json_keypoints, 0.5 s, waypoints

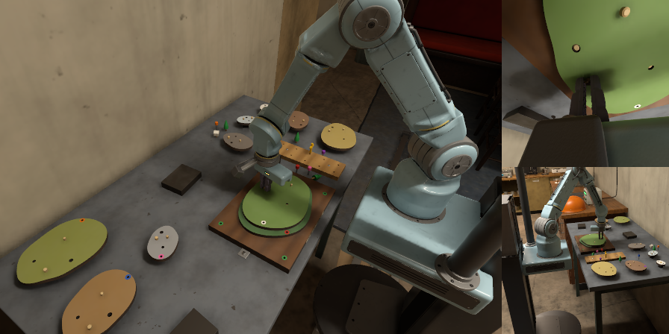R 437 176 853, -3 1 -100, -97 25 3, 7. Base. Camera 165 751 1445, 37 -67 -64, -85 -52 5
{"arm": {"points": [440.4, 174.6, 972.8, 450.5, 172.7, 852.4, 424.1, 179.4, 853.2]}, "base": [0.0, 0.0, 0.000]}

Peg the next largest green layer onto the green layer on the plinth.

{"arm": {"points": [442.4, 175.5, 972.8, 459.5, 171.8, 852.2, 418.5, 182.4, 853.5]}}
